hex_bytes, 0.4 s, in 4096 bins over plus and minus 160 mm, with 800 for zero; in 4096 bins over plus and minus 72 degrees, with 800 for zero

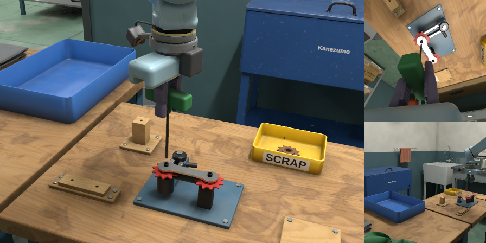R -6 288 580, 0 100 0, 58 0 82, 21. Camera 1272, 2 48 88, 100 -4 0

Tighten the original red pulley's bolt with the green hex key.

85F7D37EC8047FC2BAFFF
